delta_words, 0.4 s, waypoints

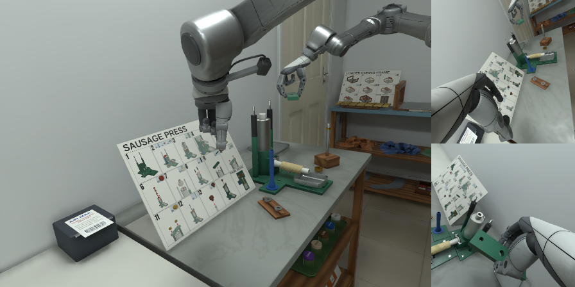R 295 160 1121, 0 100 0, -98 0 20, 35, tips 14 25 134, 26 76 135, 7 76 135, -11 46 60. L -2 180 565, 0 100 0, 10 0 -100, 20, tips 16 -25 122, 17 -76 123, 7 -47 80, -11 -43 71. Base. Camera 1202, -2 30 96, 100 7 0

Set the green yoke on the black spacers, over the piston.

R left 65 up 51 near 44 cw 15 close 15t502522494i499489497m500489496r500499500 L right 0 close 1m500500500r500500500 B500500500
